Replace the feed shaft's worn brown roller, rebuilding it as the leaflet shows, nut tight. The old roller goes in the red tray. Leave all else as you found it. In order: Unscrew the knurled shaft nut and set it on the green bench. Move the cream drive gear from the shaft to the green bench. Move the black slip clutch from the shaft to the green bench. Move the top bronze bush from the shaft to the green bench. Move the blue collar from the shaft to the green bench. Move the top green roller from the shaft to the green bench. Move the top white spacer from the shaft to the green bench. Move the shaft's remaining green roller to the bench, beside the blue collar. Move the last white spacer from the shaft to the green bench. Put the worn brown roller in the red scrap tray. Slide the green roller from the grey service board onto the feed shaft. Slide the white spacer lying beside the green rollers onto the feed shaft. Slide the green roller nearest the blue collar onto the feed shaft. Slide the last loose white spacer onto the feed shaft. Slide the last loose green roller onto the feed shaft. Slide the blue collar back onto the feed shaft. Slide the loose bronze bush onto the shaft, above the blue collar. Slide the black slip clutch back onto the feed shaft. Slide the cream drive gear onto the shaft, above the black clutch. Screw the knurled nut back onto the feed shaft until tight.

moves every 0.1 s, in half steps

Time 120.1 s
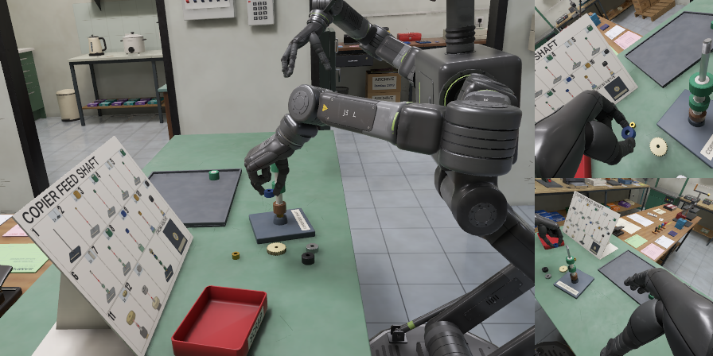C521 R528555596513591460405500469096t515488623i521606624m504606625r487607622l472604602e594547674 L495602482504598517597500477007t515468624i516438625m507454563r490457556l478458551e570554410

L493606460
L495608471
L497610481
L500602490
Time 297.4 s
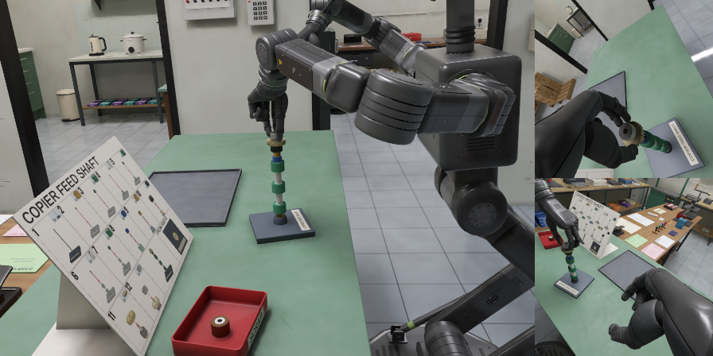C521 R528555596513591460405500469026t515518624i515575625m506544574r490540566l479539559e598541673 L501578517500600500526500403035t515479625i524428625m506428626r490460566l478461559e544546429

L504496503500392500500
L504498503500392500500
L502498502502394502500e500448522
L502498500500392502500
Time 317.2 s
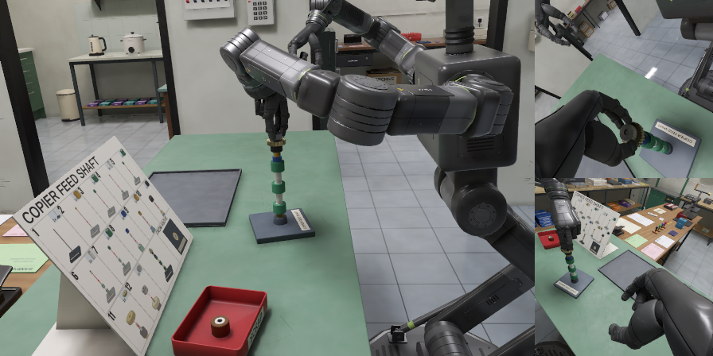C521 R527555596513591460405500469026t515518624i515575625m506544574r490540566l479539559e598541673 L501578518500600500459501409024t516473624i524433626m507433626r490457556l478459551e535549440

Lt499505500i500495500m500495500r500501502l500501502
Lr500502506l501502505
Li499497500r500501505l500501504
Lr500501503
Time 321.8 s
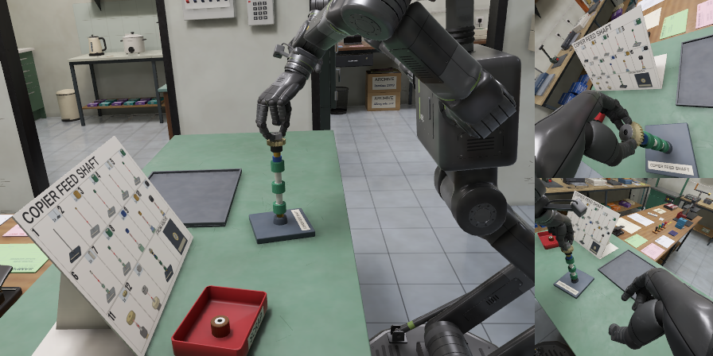C521 R527555596513591460405500469026t515518624i515575625m506544574r490540566l479539559e598541673 L501578518500600500586500552021t516471624i524435625m506435625r490460559l479460553e546510458

L502498498502612500500t499488497r500499498e527544389
L503498496502612500500m499507497l500499499
L503498496502610502500r500499499l500499499
L501498496502608502500e520568418
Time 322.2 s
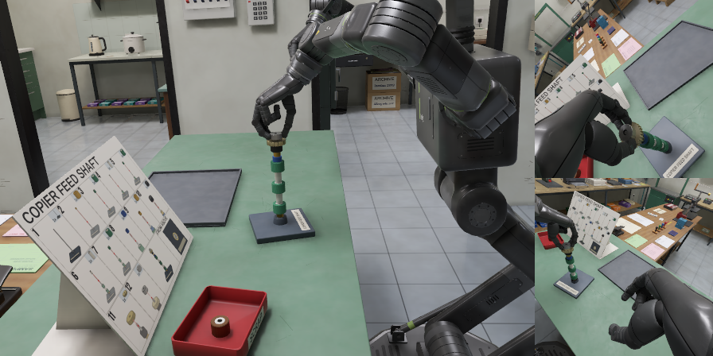C521 R527555596513591460405500469026t515518624i515575625m506544574r490540566l479539559e598541673 L501578518501600500599499489021t516471624i523435625m506435625r490459557l478459551e550520438

L501498496502604500500
L501498496500600500500r499499499l500499500
L498498498500598500500e481584470
L498498498500600500500e461600491
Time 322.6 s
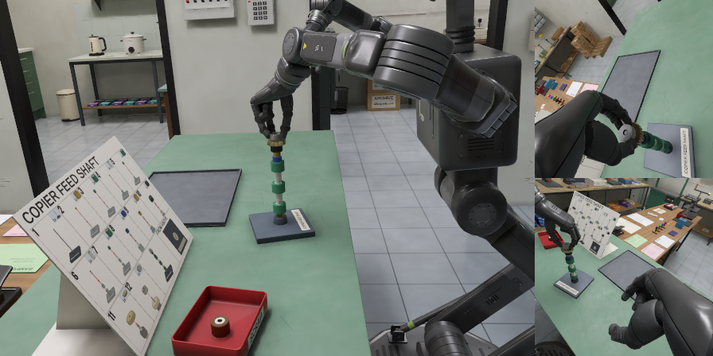C521 R528555596513591460405500469026t515518624i515575625m506544574r490540566l479539559e598541673 L501578518499600499564500423021t516471624i523435625m506435625r490458556l478458551e551533429

L499498496502606498500
L499498496502610498500
L498498498500612498500
L498498500500600498500
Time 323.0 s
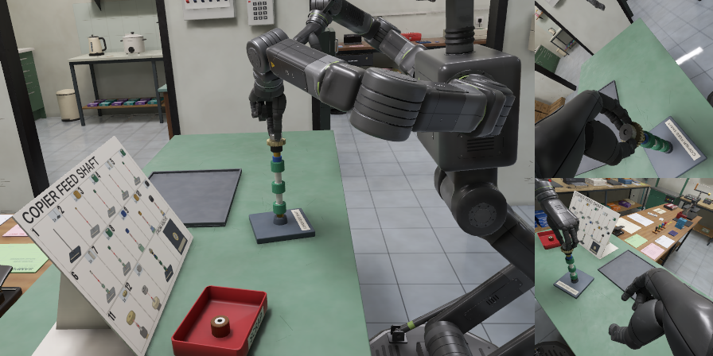C521 R527555596513591460405500469026t515518624i515575625m506544574r490540566l479539559e598541673 L501579518499600500498500400021t516471624i523434625m506435625r490457556l478458551e542546433

L500498500500580498500t498489497r500499500
L500498500500552498500
hold
L500498498500508498500
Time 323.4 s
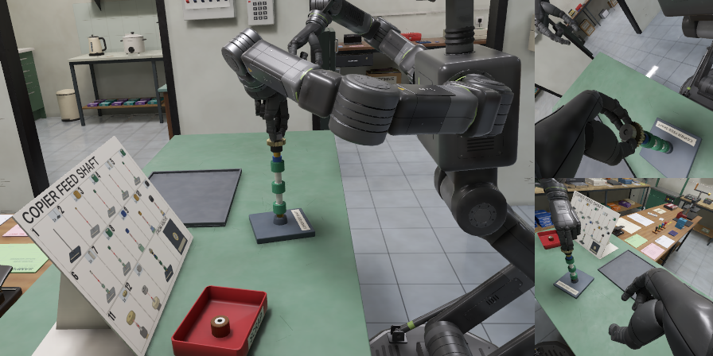C521 R527555596513591460405500469026t515518624i515575625m506544574r490540566l479539559e598541673 L501579518499600500460500408021t517471624i523434625m506435625r490457556l478458551e536549440

hold
Lt497489497
Lt497492498i500505499m500505499
Lt499497499i500502499m500502499
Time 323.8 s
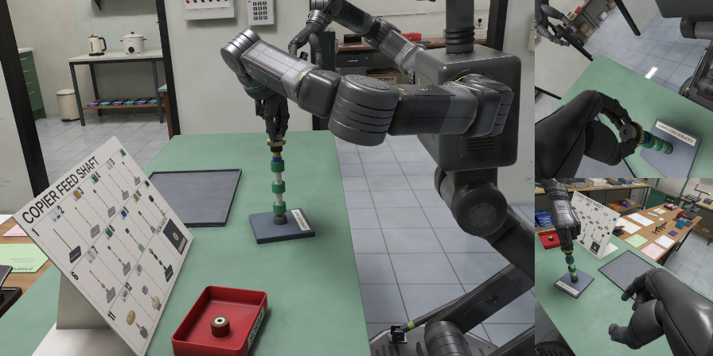C521 R528555596513591460405500469026t515518624i515575625m506544574r490540566l479539559e598541673 L501579518500600501459501409021t516471624i524434625m506435625r490457556l478458551e536549440

Lt500501500i500499500m500499500
Lt500501500i499499500
Lt500502500i499498500m500498500
Lt500502500i500498500m500498500
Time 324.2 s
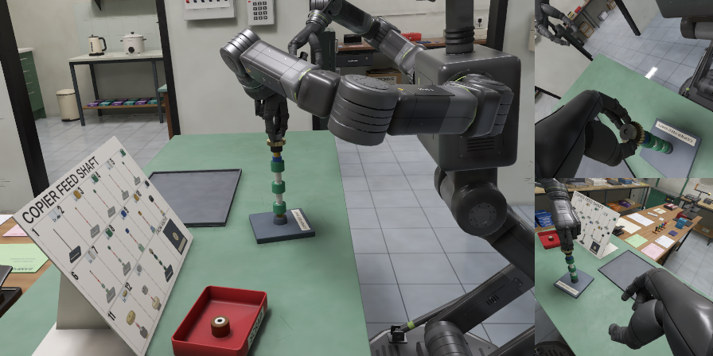C521 R527555596513591460405500469026t515518624i515575625m506544574r490540566l479539559e598541673 L501579518500600501459501409024t516472624i523432625m506433625r490457556l478458551e535549440

Lt500505500i500496500m500496500r500501501l500501501
Lt499505500i500496500m500496500r500500503l500500503
Li500498500r500501504l500501504
Lr500501503l501502506
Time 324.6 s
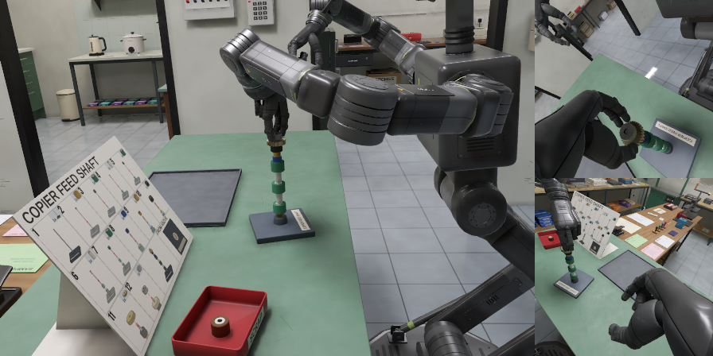C521 R527555596513591460405500469026t515518624i515575625m506544574r490540566l479539559e598541673 L501579518500600501459501409034t516477624i523428625m506429625r490457559l478458554e535549440

L504498499500496500500r500503504
L502498498500482500500r500502504l500500502
L502498498500460500500r500502503l500500502e522490472
L502498498500430500500r500500502
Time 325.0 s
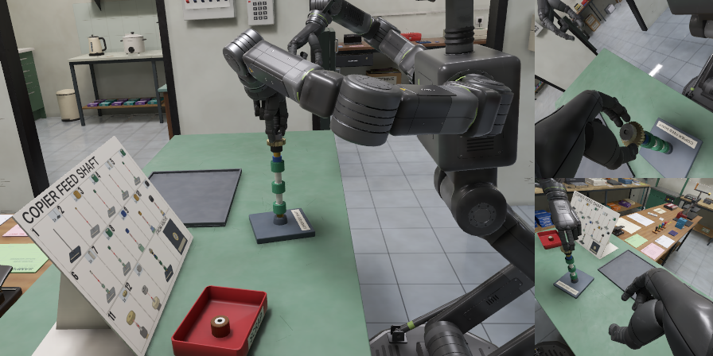C521 R527555597513591460405500469026t515518624i515575625m506544574r490540566l479539559e598541673 L501579518500600500470500405035t516478624i523428625m506428625r490460564l478460558e537549438

L505498497500406502500r500500502l501501502
L505498497500394502500m501500500e552466451
L504496499502392500500
L504496501502394500500
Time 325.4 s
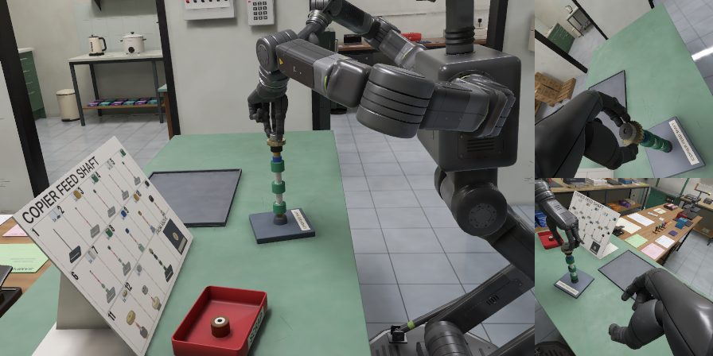C521 R528555596513591460405500469026t515518624i515575625m506544574r490540566l479539559e598542673 L501579517500600499535499406035t516478624i523428625m506428625r490460566l479461560e546543429

L504496503502398500500
L502498502500396500500
L502498502500394500500e494442533
L500498500500392500500
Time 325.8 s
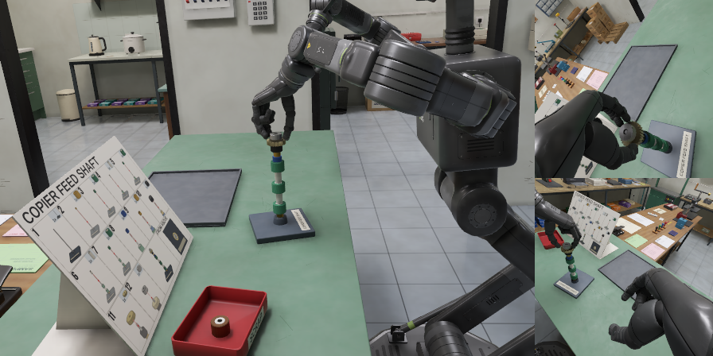C521 R528555596513591460405500469026t515518624i515575625m506544574r490540566l479539559e598541673 L501579518500600500586500449035t516478624i523428625m507428625r490460566l479461560e548534430

L500498502500390500500
L500498502500388500500e467440587
L500498500500388500500
L500498500498386500500
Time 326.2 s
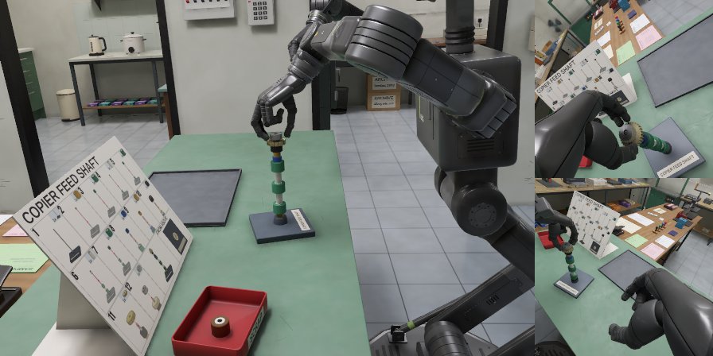C521 R527555596513591460405500469026t515518624i515575625m506544574r490540566l479539559e598542673 L501578518500600501598500520035t516478624i523428625m507428625r490460566l479461560e543523445

L502500500498386500500e471456609
L502500500498386498500e487446613
L502498498498386498500e501442612
L502498498498402500500e508454597
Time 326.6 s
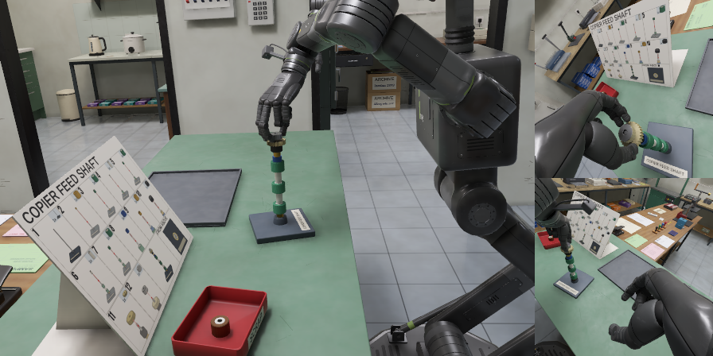C521 R527555597513591460405500469026t515518624i515575625m506544574r490540566l479539559e598541673 L501579518500600501558499581035t516478624i523428625m507428625r490460566l479461560e540514465

L502496500500424500500e510468575
L500498498500454500500
hold
hold
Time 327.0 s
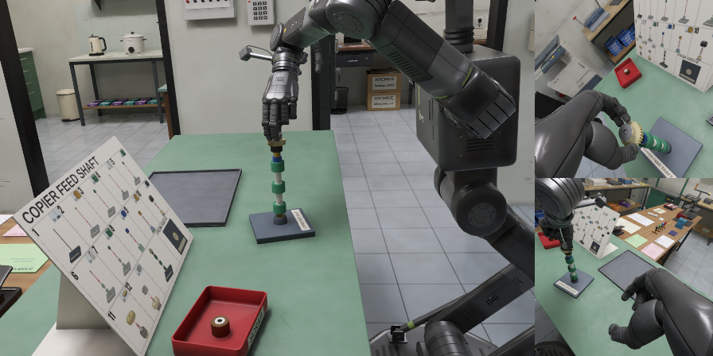C521 R527555597513591460405500469026t515518624i515575625m506544574r490540566l479539559e598541673 L501579519500600500525500597035t516478624i523428625m507428625r490460566l479461560e541510475

L503498496500500500500m500501500
Lt499496500i500504500m500505500
hold
Lt500496500i500504500m500505500
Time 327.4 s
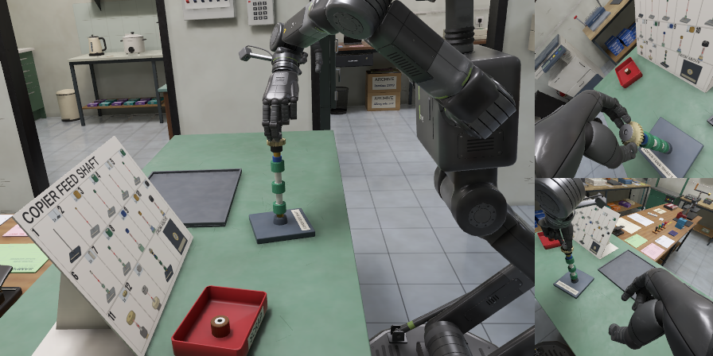C521 R527555597513591460405500469026t515518624i515575625m506544574r490540566l479539559e598541673 L501578518500600500525500597029t515475624i523431625m507432625r490460566l479461560e541510475

Lt500496500i500504500m500505500
Lt500496500i500504500m500500499
Lt500496500i500504500m500500499
Lt500498500i500501500m499503499
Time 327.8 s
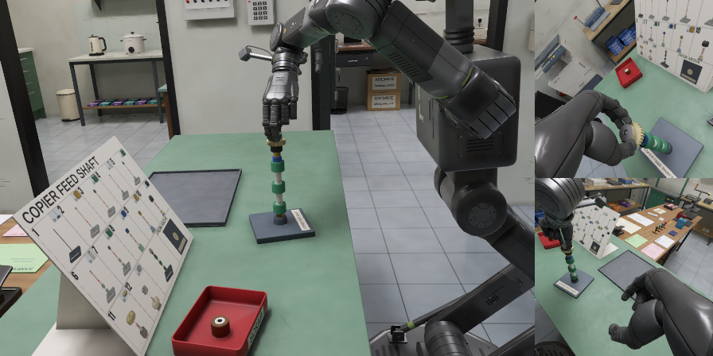C521 R527555597513591460405500469026t515518624i515575625m506544574r490540566l479539559e598541673 L501578518500600500525500597023t515472625i524434626m507433625r490460566l479461560e541510475

Lt500494498i500502499m499507499r500499499l500500498
Lt501492497i499504498m499508498r500500497l501500497
hold
L502498498500512500500t500491498i499505499m500507498r500500497l501499497
L502498498500530500500r500500497
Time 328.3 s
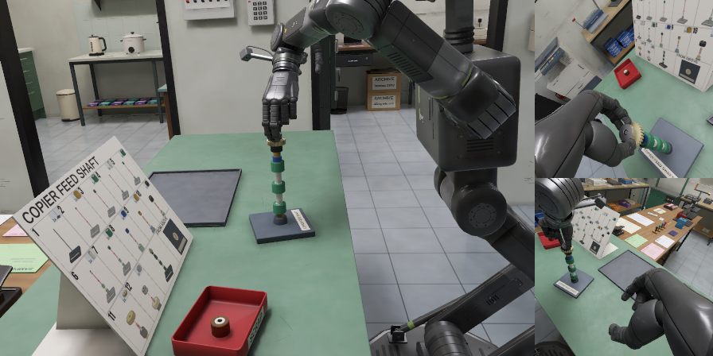C521 R527555597513591460405500469026t515518624i515575625m506544574r490540566l479539559e598542673 L501579518500600500529500596021t515471624i523435625m506435625r490460562l479460556e541510475

L502498498502558500500l500500498
L502498498502584500500r500500497l500500498e518494438
L502498498500604500500
L502498498500612500500t500489497i500506498m500507497r500499497l500499498
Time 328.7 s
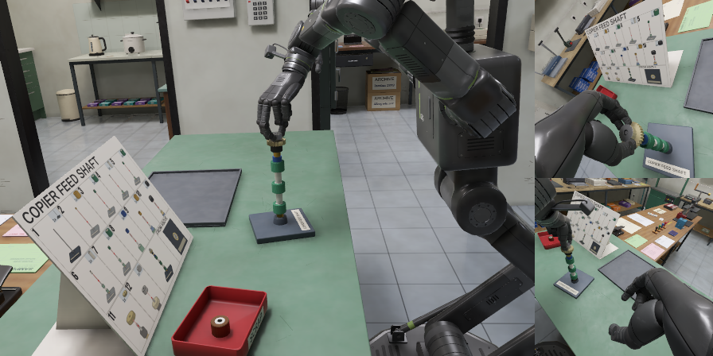C521 R528555597513591460405500469026t515518624i515575625m506544574r490540566l479539559e598541673 L501578518500600500576500565021t515471624i523435625m506435626r490460559l479460554e544509464

L502500498500612500500t500487496m500508497l500499498e525530393
L503500496502610500500i499507498l500499498
L503498496502612500500i499506499r500499499e529552391
L503498496500612500500l500499499
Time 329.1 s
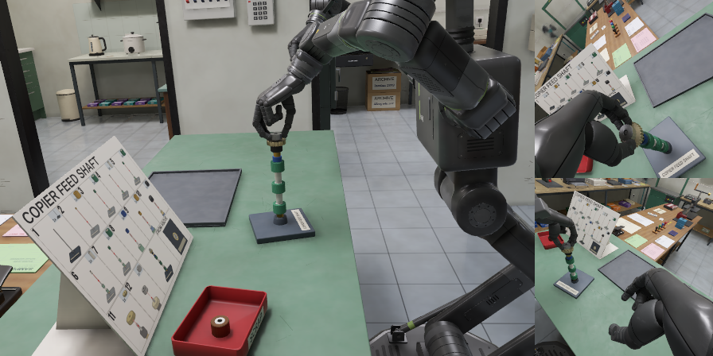C521 R527555597513591460405500469026t515518624i515575625m506544574r490540566l479539559e598542673 L501579518501600500600499505021t515471624i524436625m506435625r490459557l478459552e548517444

L503498496500608502500
L503500496500606500500r499499499
L501500496502602500500e509560453
L500498498502600498500e495570464
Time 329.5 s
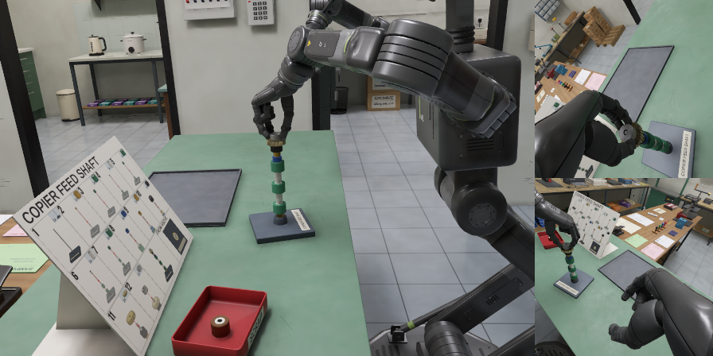C521 R527555596513591460405500469026t515518624i515575625m506544574r490540566l479539559e598541673 L501579518499600500574500432020t515471624i524435625m506435625r490458556l478458551e551529430

L500498498500600500500e473590481
L498500498500602498500e455596504
L498500498500608498500t500489498i499505499m500507498r500499500
L500500498500612498500t499491498m500506498
